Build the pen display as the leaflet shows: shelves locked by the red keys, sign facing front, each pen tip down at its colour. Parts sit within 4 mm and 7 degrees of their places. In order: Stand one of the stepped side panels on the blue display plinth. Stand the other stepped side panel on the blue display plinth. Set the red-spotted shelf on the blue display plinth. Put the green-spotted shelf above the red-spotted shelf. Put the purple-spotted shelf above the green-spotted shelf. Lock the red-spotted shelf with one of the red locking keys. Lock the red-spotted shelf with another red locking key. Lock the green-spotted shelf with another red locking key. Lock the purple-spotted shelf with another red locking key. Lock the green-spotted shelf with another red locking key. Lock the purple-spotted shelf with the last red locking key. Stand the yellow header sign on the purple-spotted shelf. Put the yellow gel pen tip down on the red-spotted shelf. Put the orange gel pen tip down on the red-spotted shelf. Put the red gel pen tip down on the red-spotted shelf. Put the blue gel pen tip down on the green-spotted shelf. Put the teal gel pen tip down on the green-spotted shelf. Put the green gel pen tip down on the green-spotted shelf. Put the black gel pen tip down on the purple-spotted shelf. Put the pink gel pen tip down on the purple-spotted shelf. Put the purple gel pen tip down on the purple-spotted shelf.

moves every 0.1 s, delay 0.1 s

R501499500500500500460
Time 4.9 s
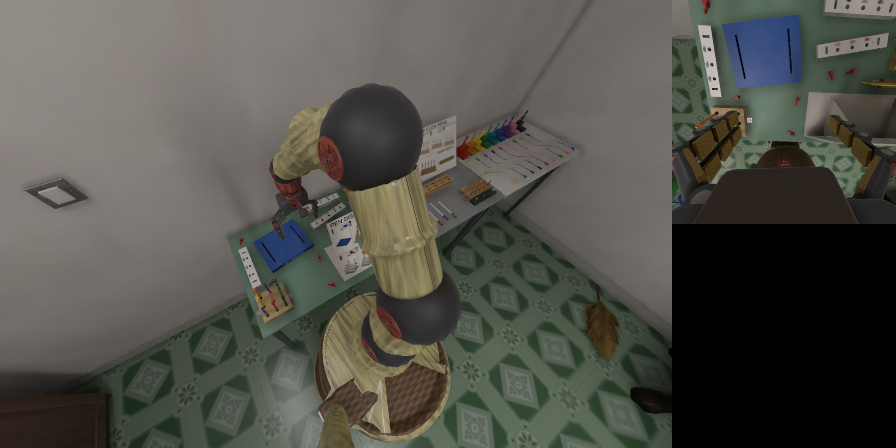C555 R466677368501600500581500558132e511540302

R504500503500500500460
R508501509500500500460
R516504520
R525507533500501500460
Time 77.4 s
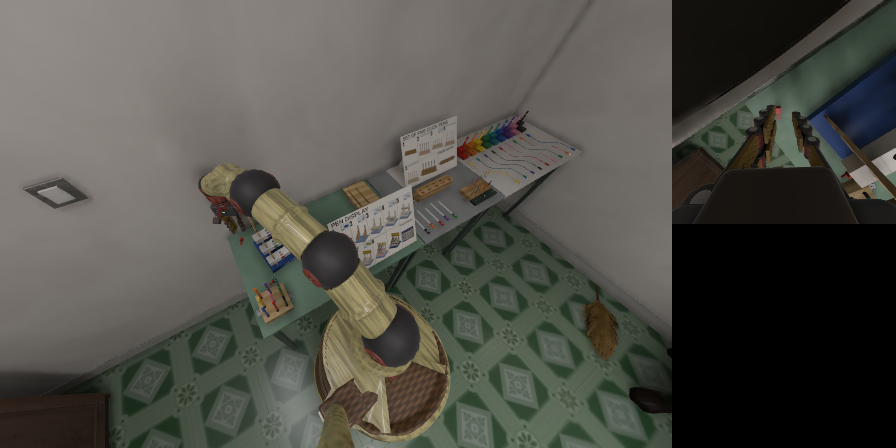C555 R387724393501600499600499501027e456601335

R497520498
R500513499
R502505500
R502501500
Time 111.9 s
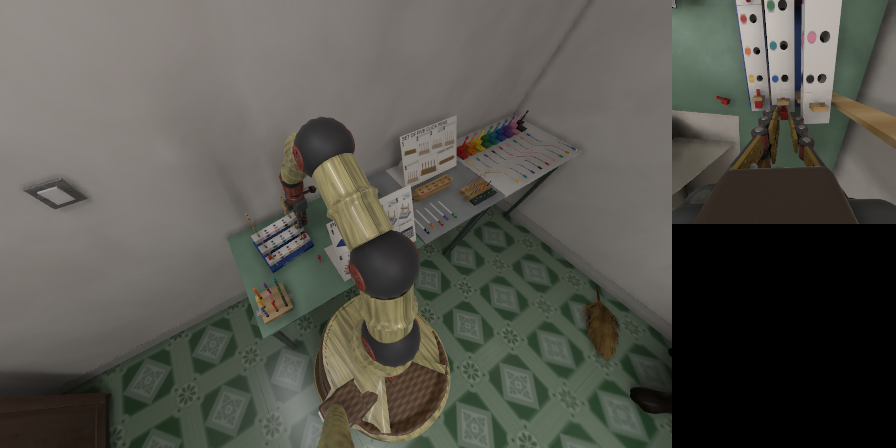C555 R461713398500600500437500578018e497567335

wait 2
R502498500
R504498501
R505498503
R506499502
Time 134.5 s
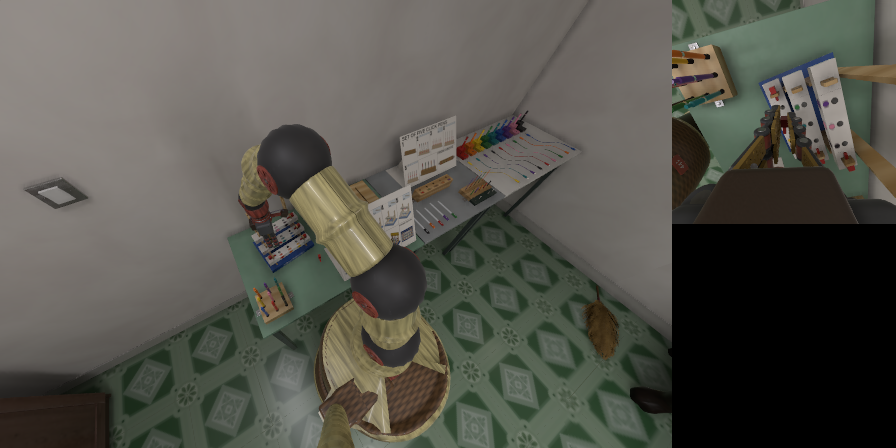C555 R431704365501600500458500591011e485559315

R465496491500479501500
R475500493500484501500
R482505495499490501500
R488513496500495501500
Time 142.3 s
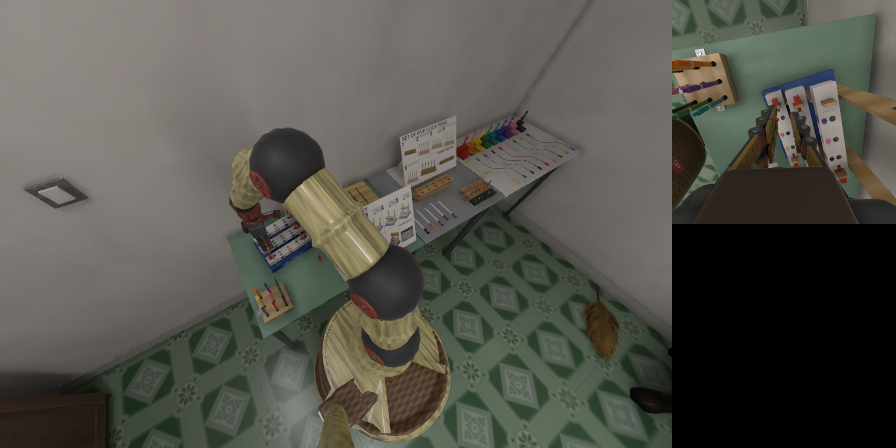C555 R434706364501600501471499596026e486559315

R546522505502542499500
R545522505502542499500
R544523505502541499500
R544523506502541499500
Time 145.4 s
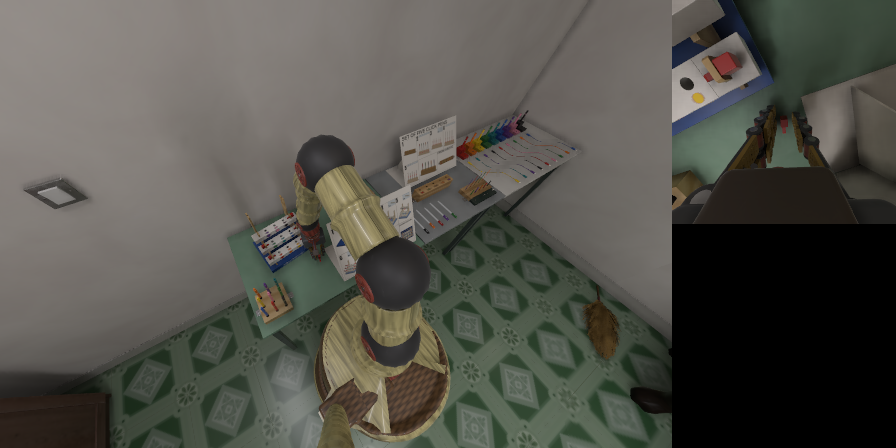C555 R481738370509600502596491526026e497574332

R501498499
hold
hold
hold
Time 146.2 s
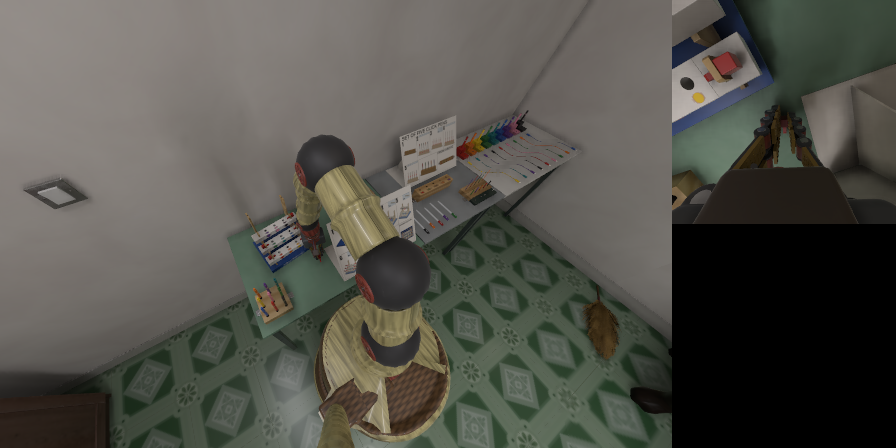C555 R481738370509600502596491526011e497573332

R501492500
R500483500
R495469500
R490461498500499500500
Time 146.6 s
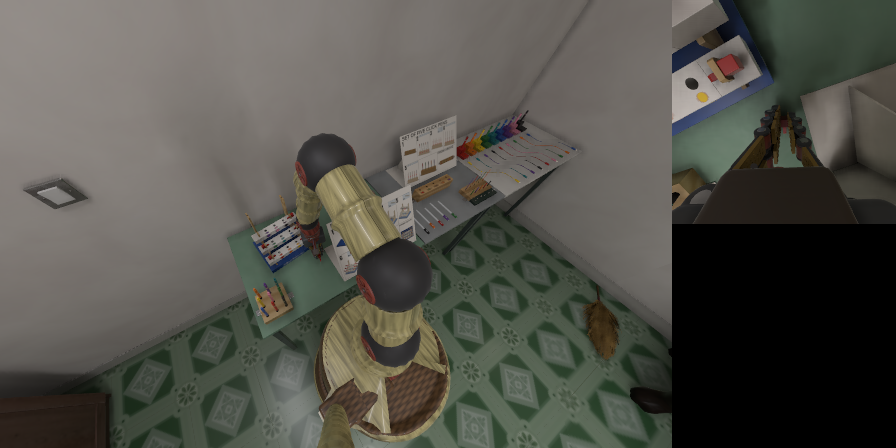C555 R481734370508600502596491526011e498569329

R484461499500496500500
R481469499499491500500
R478478500498480500500
R474482501498469501500
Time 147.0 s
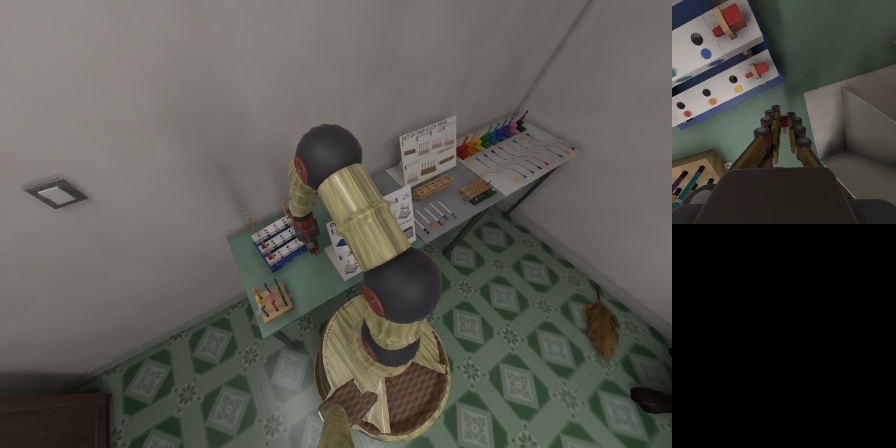C555 R474721370508600503594491534011e498562323

R466482501498462501500
R457479501498460501500
R450478500498460501500
R449478499498460501500
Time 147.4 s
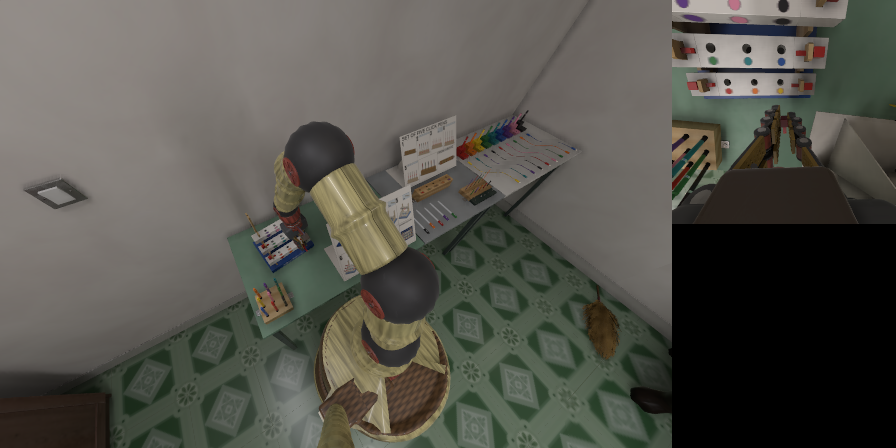C555 R459713370506600504564493576011e493560319

R449478500498459501500
R450477500498459502500
R450478500498459502500
R451478500498460502500
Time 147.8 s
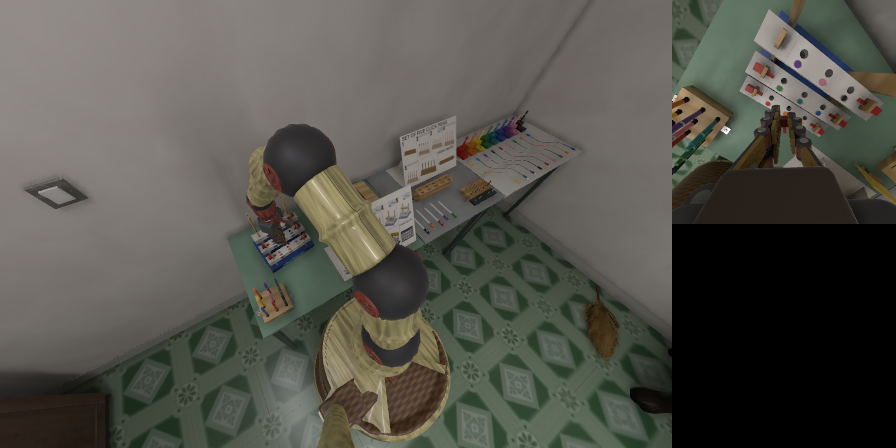C555 R439705370503600503513496599011e487559317

R453479500498461501500
R456480500498463501500
R465484500498467501500
R474489499498471501500
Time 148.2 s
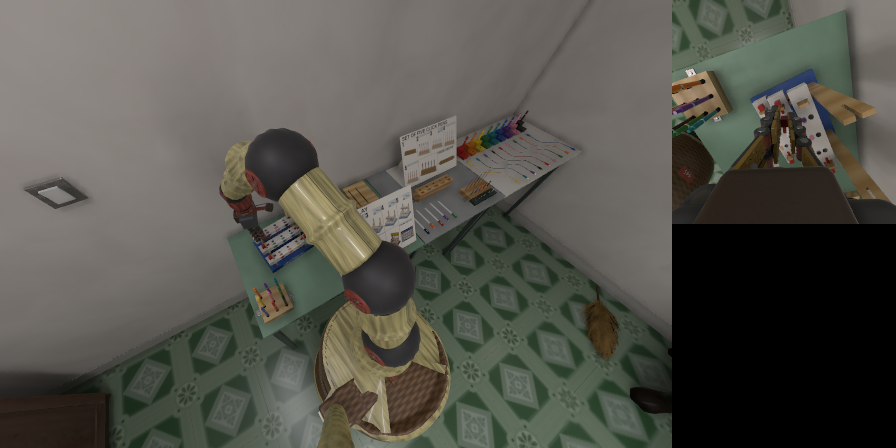C555 R420698370501600502461499592011e480561316

R482495500499478501500
R485499500500485501500
R488509500500493501500
R490516500
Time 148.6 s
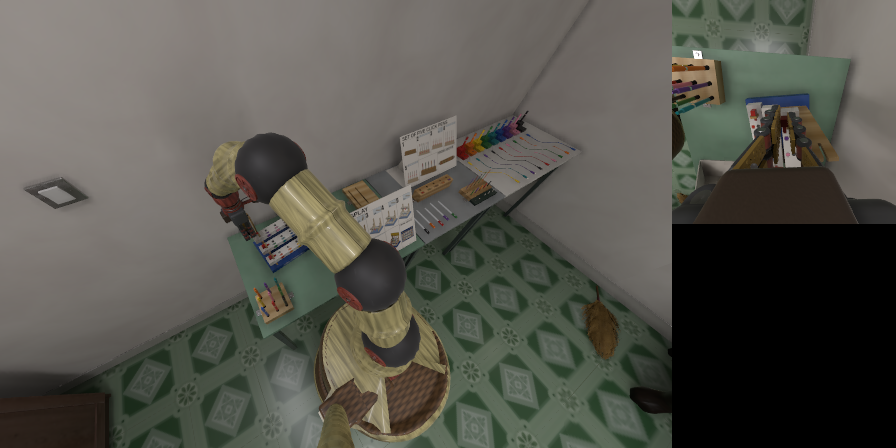C555 R412697370501600500437500578011e476564317

R495517500
R499512500
R502505499
hold
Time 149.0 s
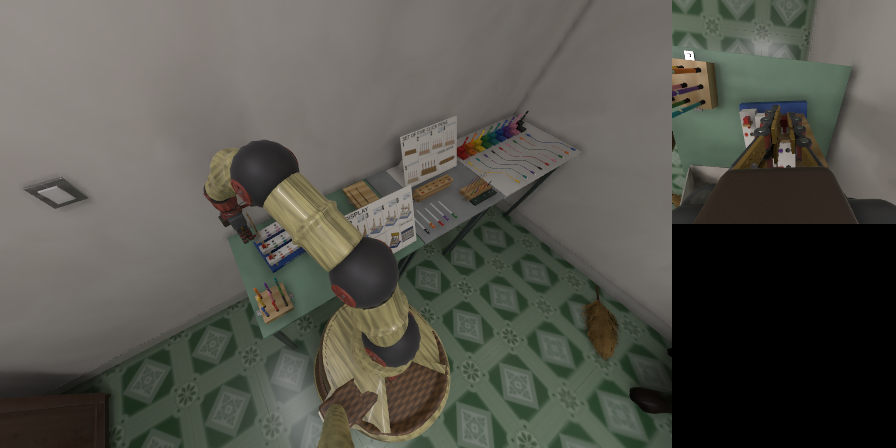C555 R410703370500600500437500577011e474567319

hold
R501498500
hold
hold
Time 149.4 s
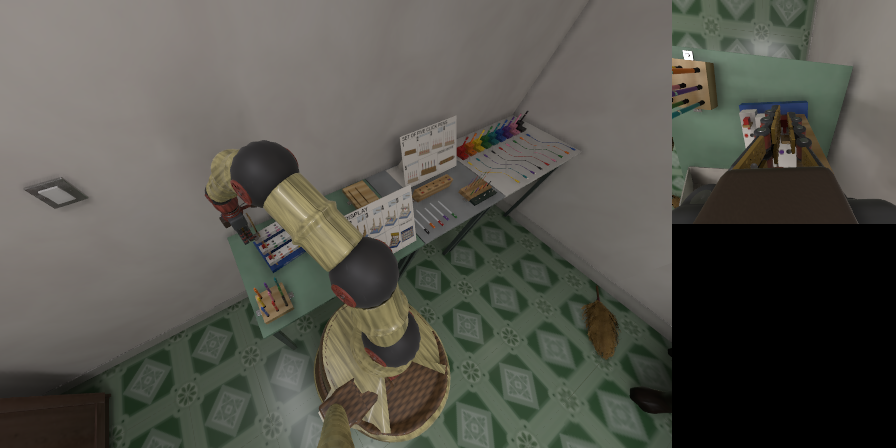C555 R410703370500600500437500578011e473567319

hold
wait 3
R502499501
R503500502
R504500503500501500500
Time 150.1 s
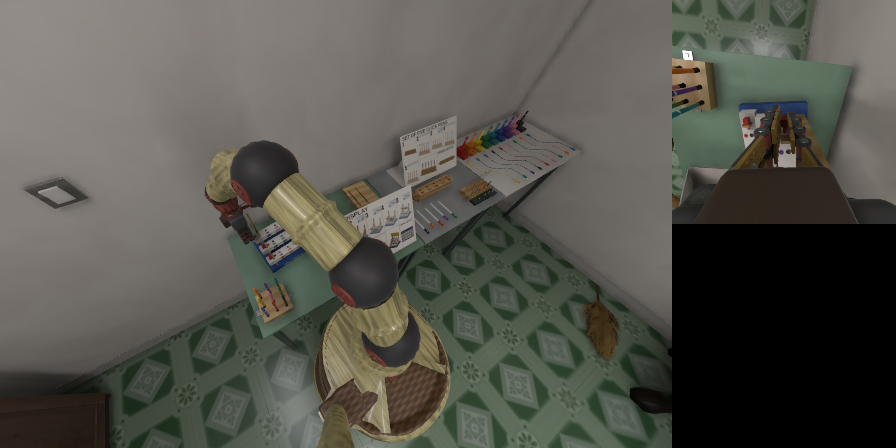C555 R410703371500600500437500578011e474568319

R504500503
R504500503
R505500503
R506499503
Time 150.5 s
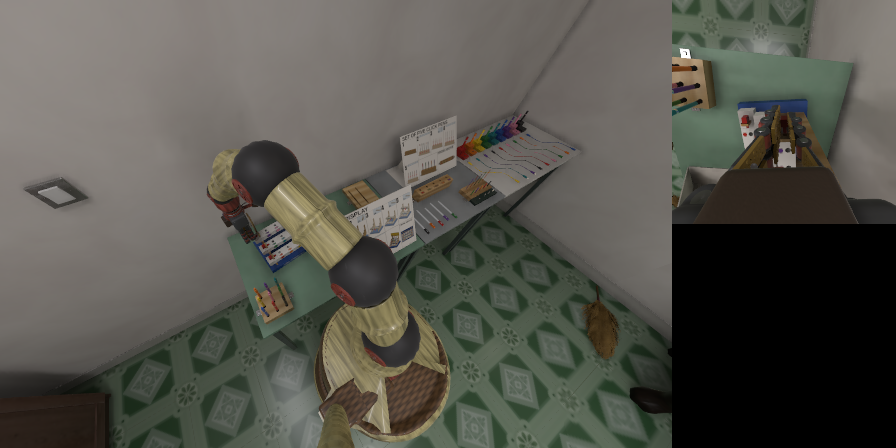C555 R411704372500600500438500578011e474568320

R506498503
R505498503
R505498503
R504498502
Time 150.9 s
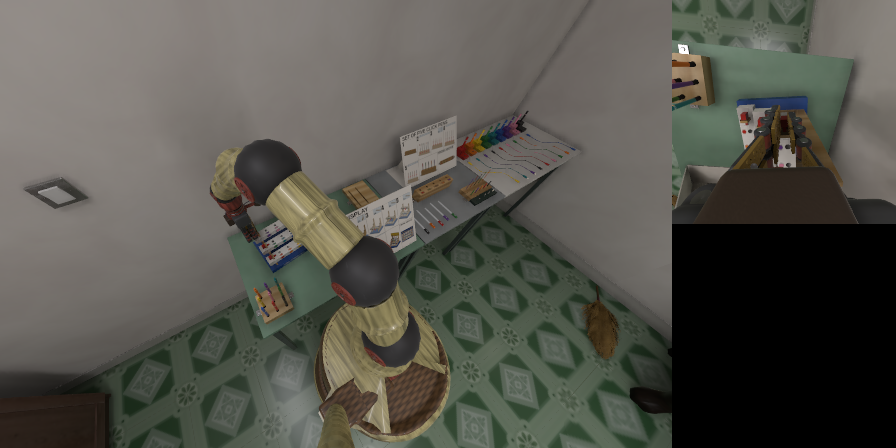C555 R412704373500600500438500578011e475568321

R503498501
hold
hold
R502498500500500500510
R502498500500500500507
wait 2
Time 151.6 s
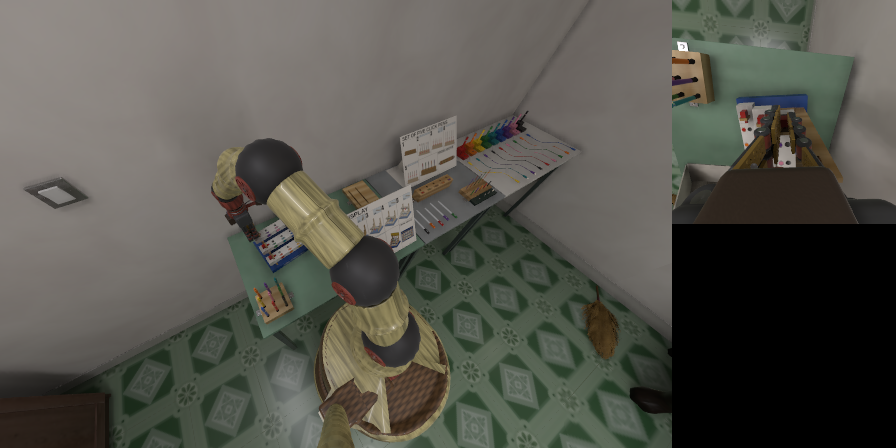C555 R413704374500600500438500578011e475568321

R501499499
hold
hold
hold
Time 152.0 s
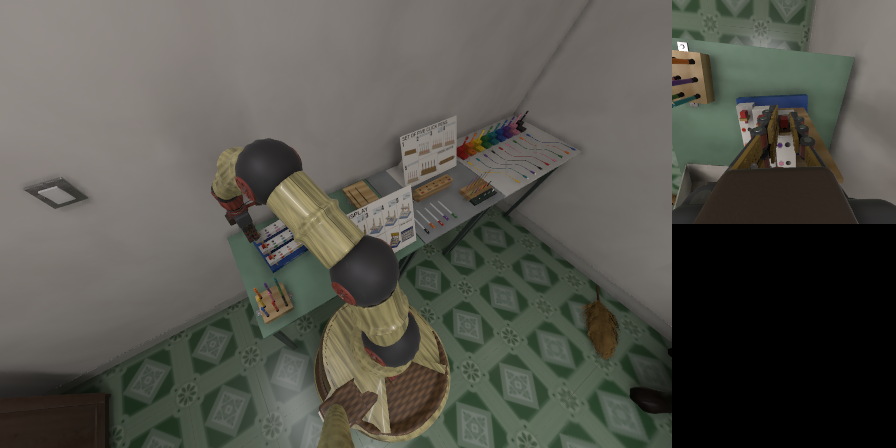C555 R413704374500600500438500578018e475568321

hold
R501498499
R499498498
R498498497
R497498496
R498498496
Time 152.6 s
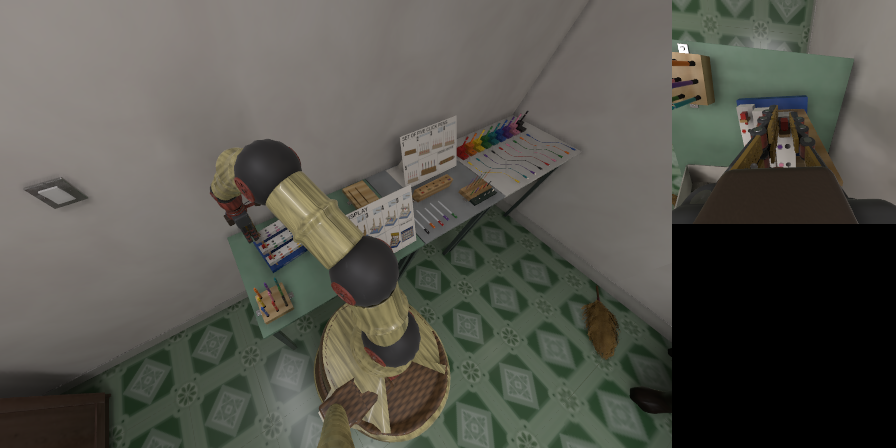C555 R412704373500600500438500578018e474568320

R499498495
R502498495
R504498495
R505498496
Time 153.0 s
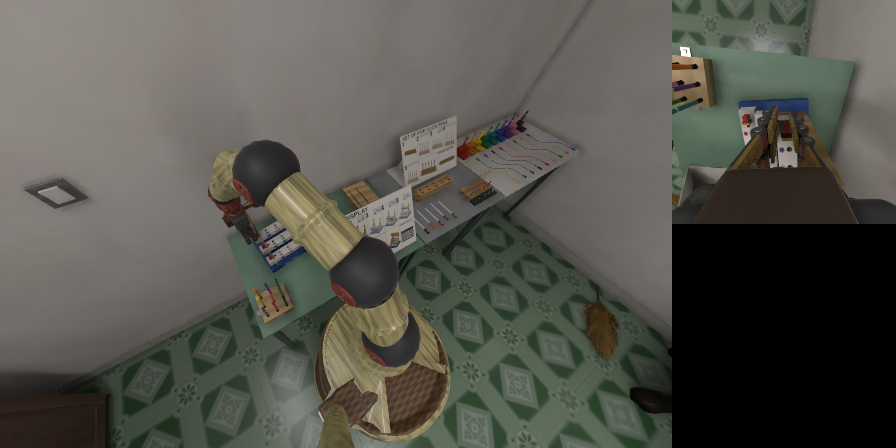C555 R412704371500600500438500578018e474567319

R505498496
R505498498
R506498501
R506498503
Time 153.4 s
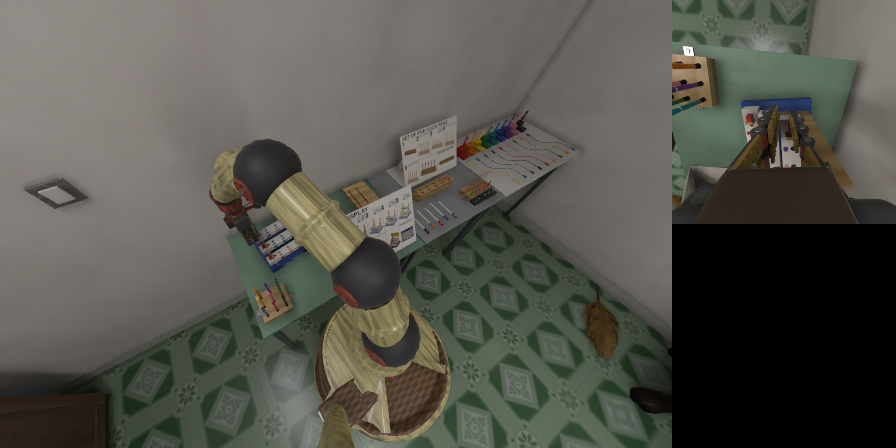C555 R413704371500600500438500578018e475567319

R506499503
R505499502
R505498502
R503497501
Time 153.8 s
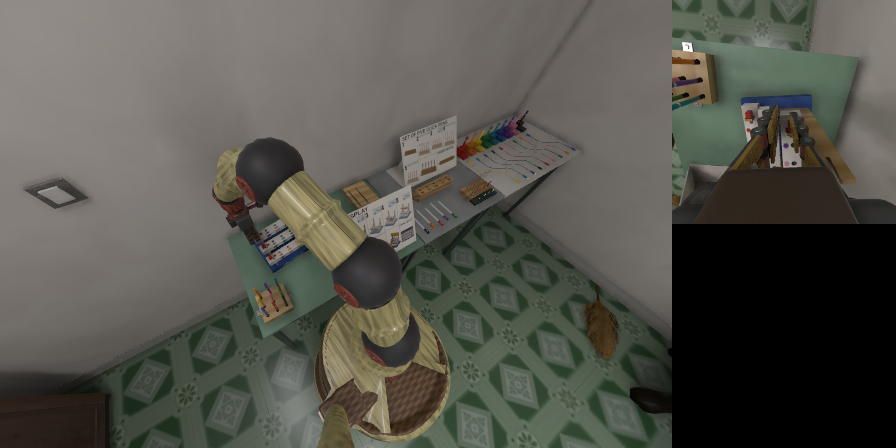C555 R415704372500600500438500578018e476566319

R501497499
hold
R500498499
R500498499
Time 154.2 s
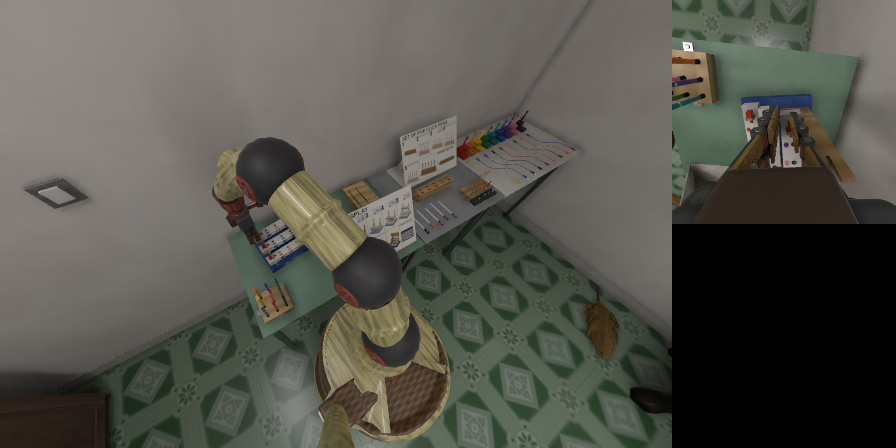C555 R415704372500600500438500578018e476566319

hold
hold
hold
R502491500
R503484500
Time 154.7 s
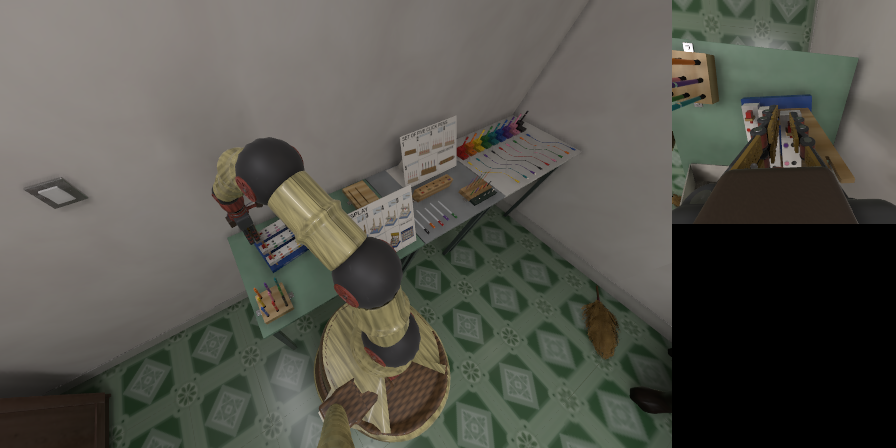C555 R415703371500600500438500578018e476566319

R509481502500501501500
R518484505500502500506
R533489511500504500500
R545494515500505500500
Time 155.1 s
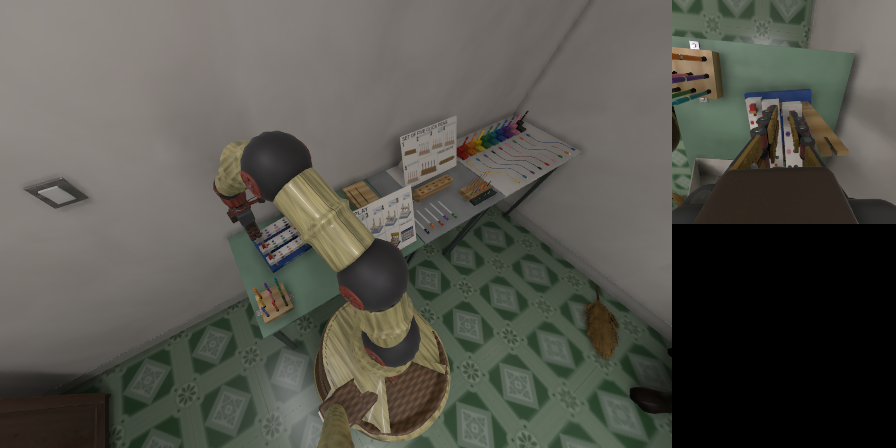C555 R421697374500600501440500580018e482561318

R554499518499505500500
R556500520500504500500
R557502522500503499500
R556504523
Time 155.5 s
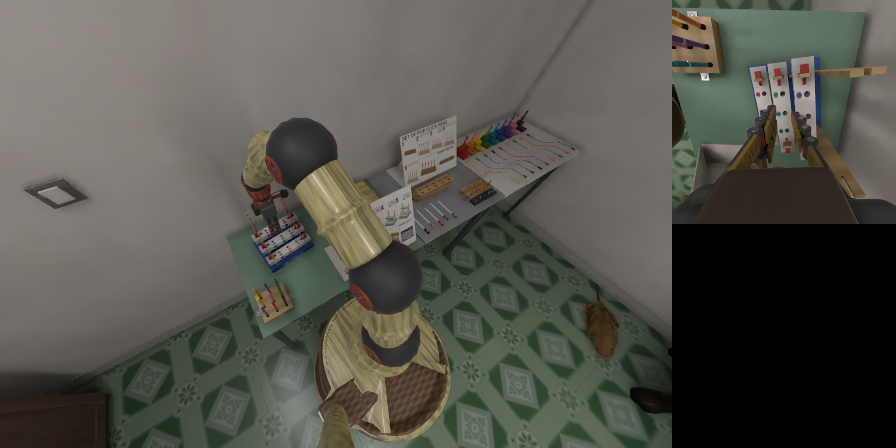C555 R442698381499600500444500583024e492558321

R556506524500501499500
R555507524
R555506525501501500500
R555507524
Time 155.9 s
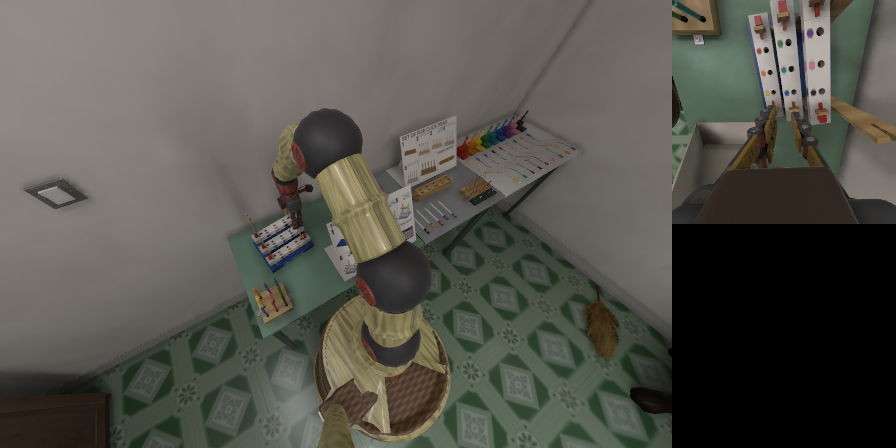C555 R463701391499600500445500584024e501558326

R556507524501501499500
R556508524
R555507525
R555507524
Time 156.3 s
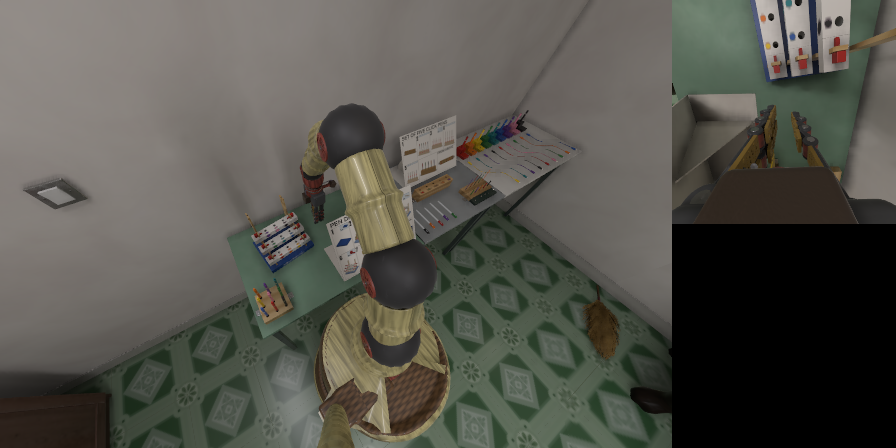C555 R485705401499600500446500584024e510560332

R555506524500501499500
R554507524
R554507525501501499500
R554507524
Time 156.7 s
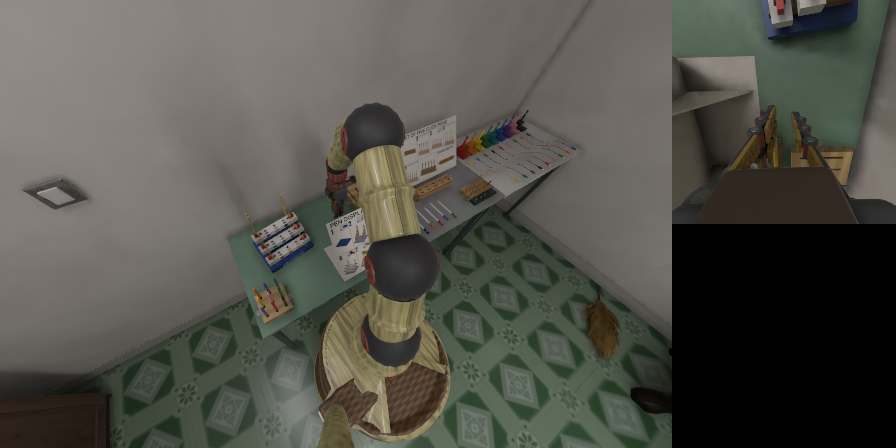C555 R506708411499600499447500585024e520563339

R554507524
R554507524
R554507524501501499500
R554506524
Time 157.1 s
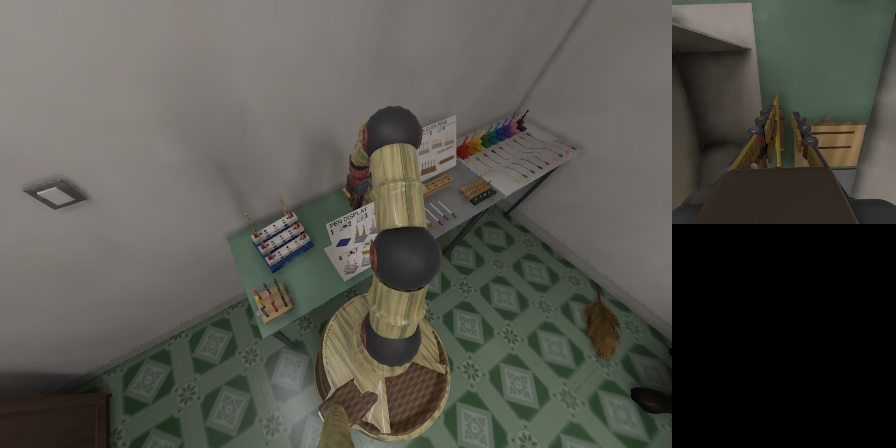C555 R528712421499600500448500585024e530569346

R553506523
R551506522
R543505519
R535503516500501499500
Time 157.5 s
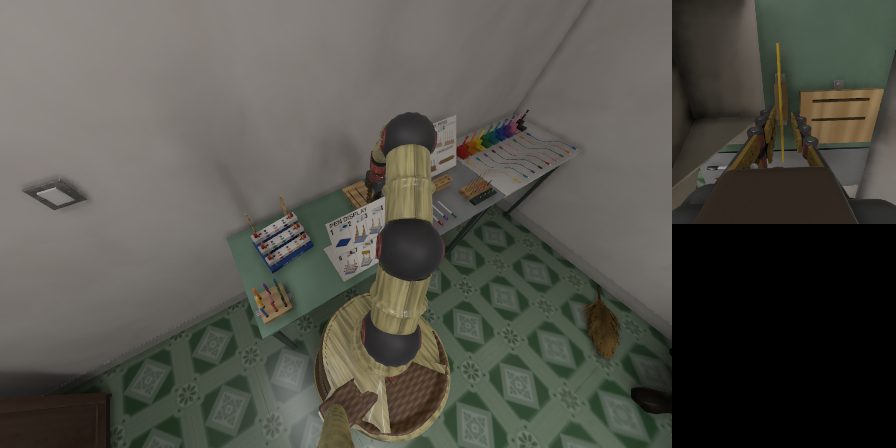C555 R547715430499600500448500585024e540575352

R523502510
R515501505
hold
R502498500
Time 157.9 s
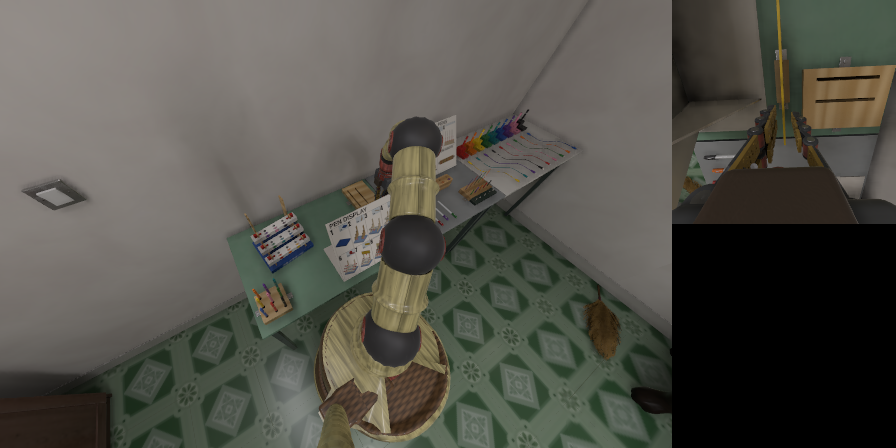C555 R554716433499600499449500586024e544578354

hold
hold
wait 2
R498498498
hold
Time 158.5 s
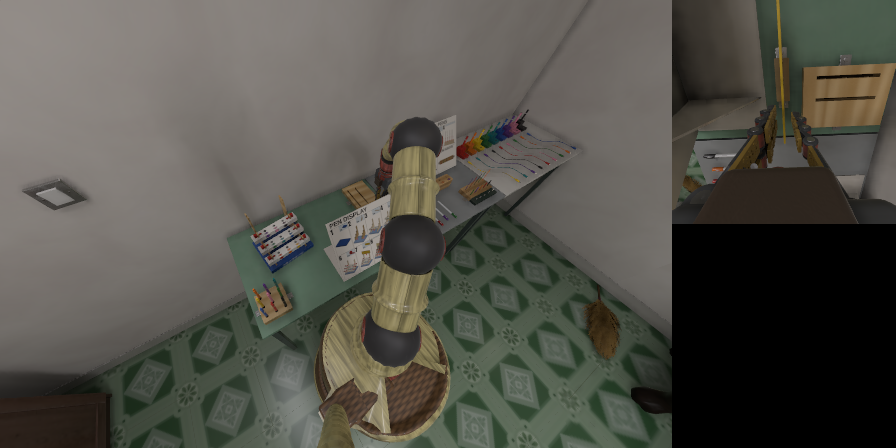C555 R554716433500600499449500586024e543578354

hold
hold
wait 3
R499503497
R498509496
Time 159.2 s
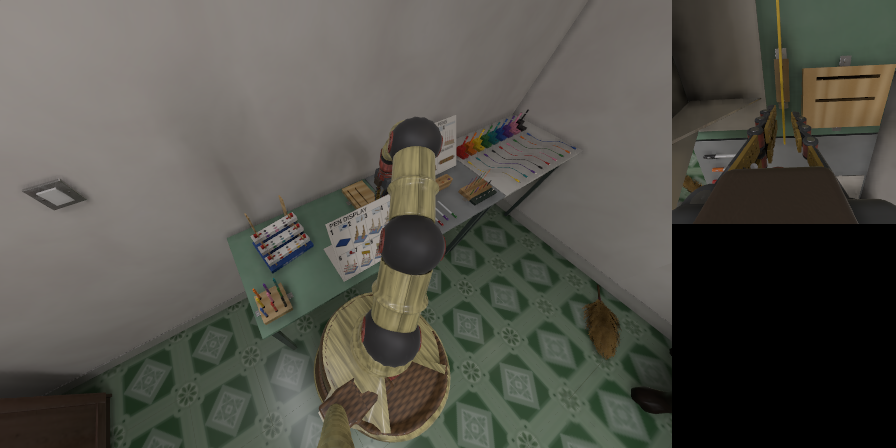C555 R554716433500600500449500586024e543578354

R498518496
R499521498
R500519498
R500512498501500500500
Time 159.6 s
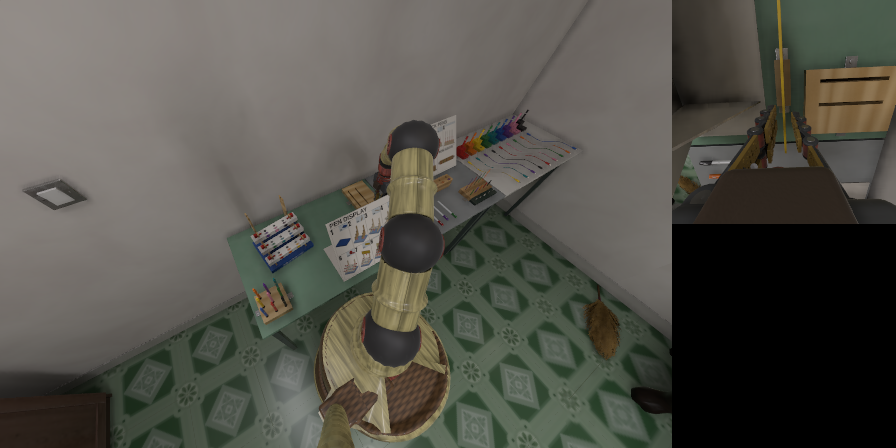C555 R554724432500600499449500586024e544583357

hold
hold
hold
R500498499500500500476
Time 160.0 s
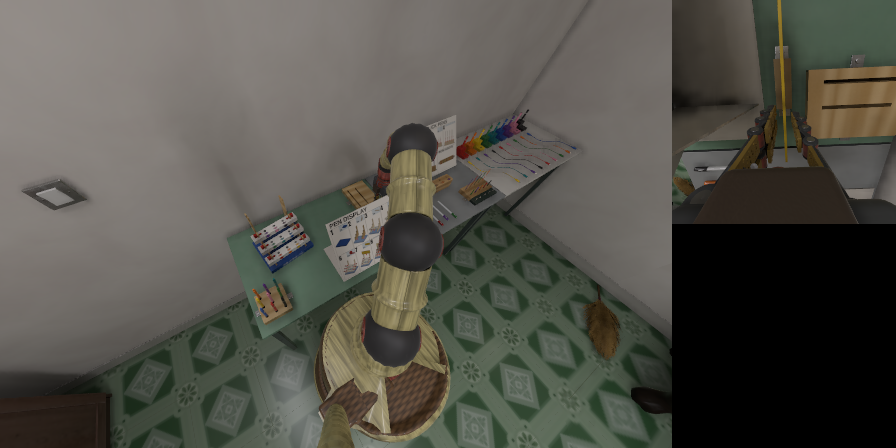C555 R554726432500600500449500586024e544583357

hold
hold
R499498499
hold
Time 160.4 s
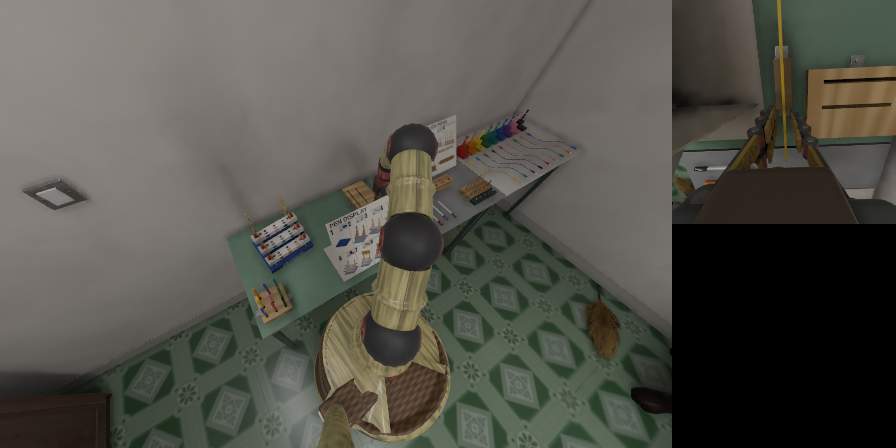C555 R554726432500600500449500586021e544583357

hold
hold
hold
hold
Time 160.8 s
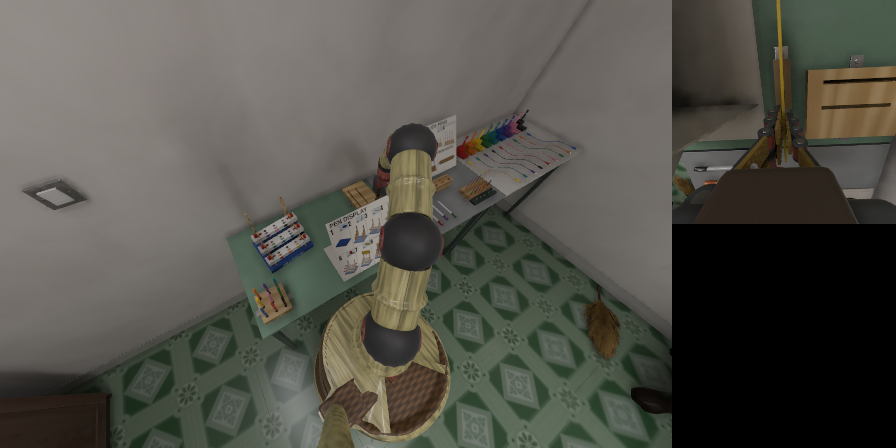C555 R553726432500600500449500586003e544583357

hold
R500498499
hold
hold
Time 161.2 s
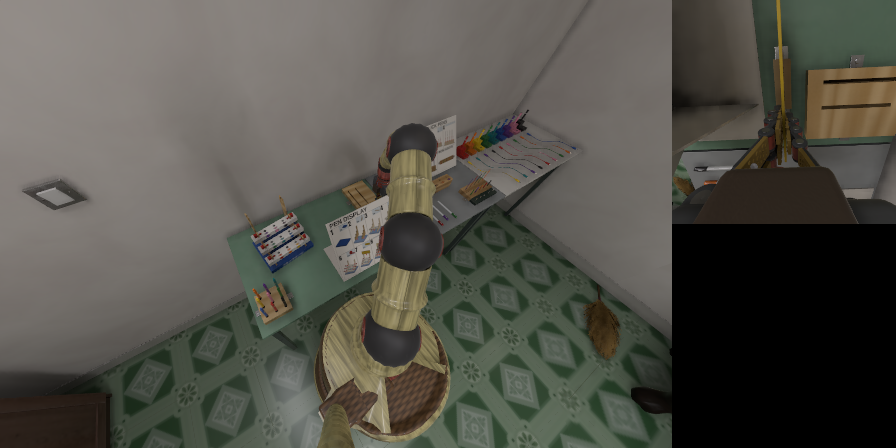C555 R553726432500600500449500586002e544583357

R500491499
R499482498
R496466498
R490455496
R477453493500499500500
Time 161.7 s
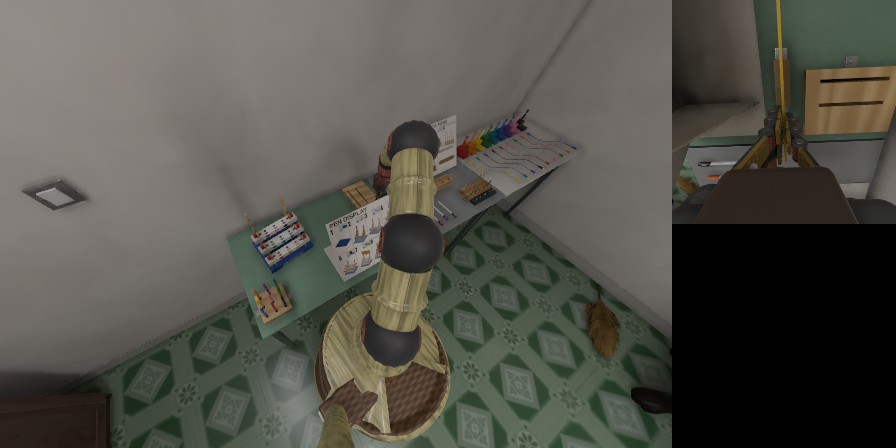C555 R552718432500600500449500586002e542576352

R463460490500498500500
R452468487500498501500
R447472487500498501500
R446474486500498501500
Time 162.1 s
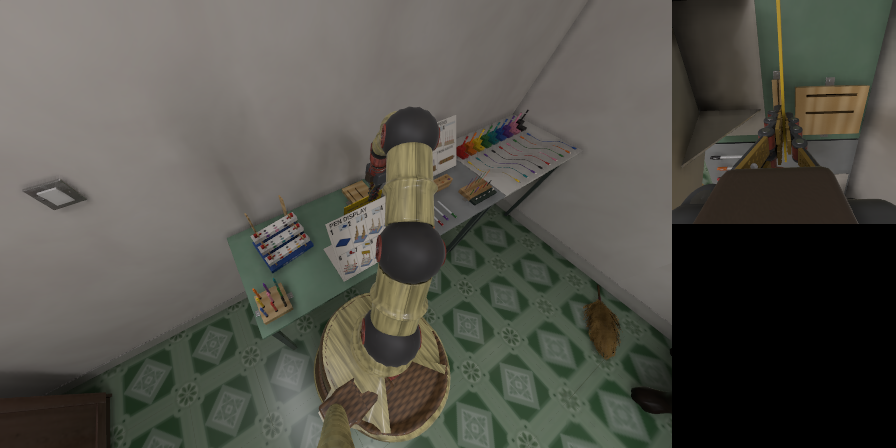C555 R538703429500600501447499585002e534566345

R446475486500498501500
R446474486
R446474486500499502500
R446474486501498502500
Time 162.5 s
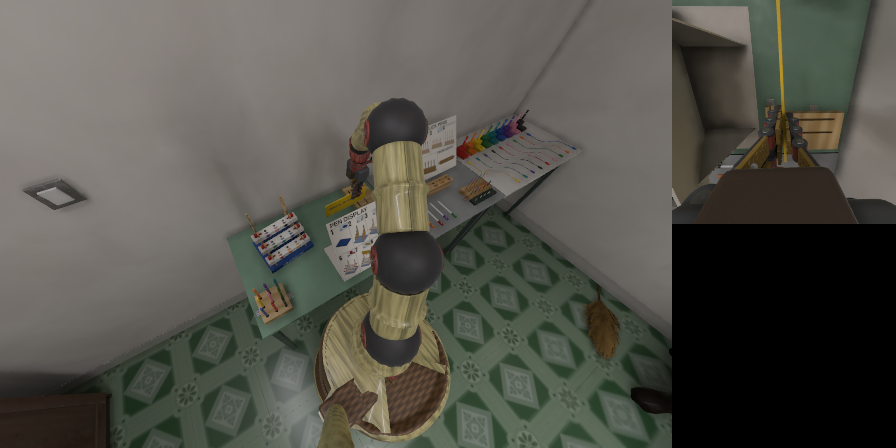C555 R517693424500600502445498584002e524560338

R446475486
R445474486500498501500
R445474486500498501500
R446475487500498501500
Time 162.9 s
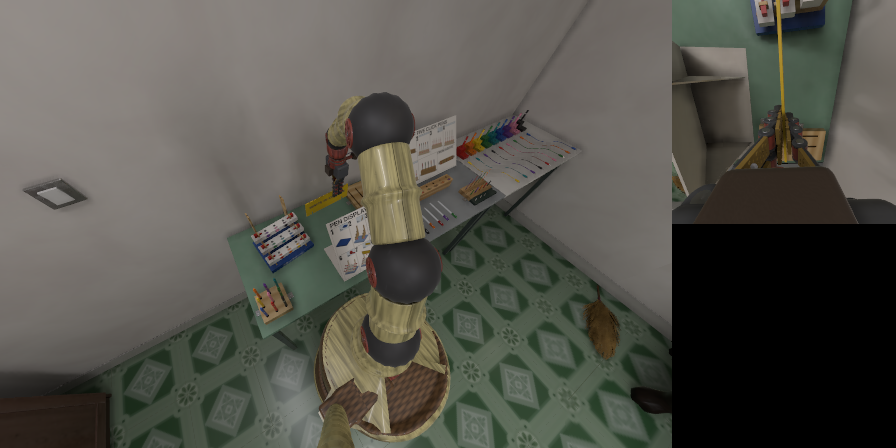C555 R495684419498600503443497582002e516555331

R446475486500498501500
R446474486501498502500
R446474486501498502500
R447475486
